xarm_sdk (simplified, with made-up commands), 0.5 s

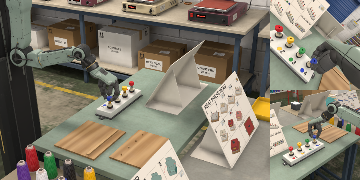R 464 127 98, 0 0 -100, 97 26 0, 19, tips 19 37 148, 31 75 150, 8 75 150, -14 51 68. Base. Camera 1587 -1248 988, -52 74 -43, 82 57 -2
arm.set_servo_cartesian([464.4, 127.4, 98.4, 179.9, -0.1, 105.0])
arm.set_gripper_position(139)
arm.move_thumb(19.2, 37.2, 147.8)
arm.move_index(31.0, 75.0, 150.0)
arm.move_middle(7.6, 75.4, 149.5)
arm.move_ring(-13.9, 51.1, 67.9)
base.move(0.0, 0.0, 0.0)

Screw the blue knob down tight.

arm.set_servo_cartesian([464.0, 126.7, 98.6, 179.9, -0.1, 106.1])
arm.set_gripper_position(157)
arm.move_thumb(18.9, 35.7, 148.2)
arm.move_index(30.5, 76.0, 150.2)
arm.move_middle(7.6, 76.3, 149.5)
arm.move_ring(-13.9, 51.8, 67.2)
base.move(0.1, -0.1, 0.0)
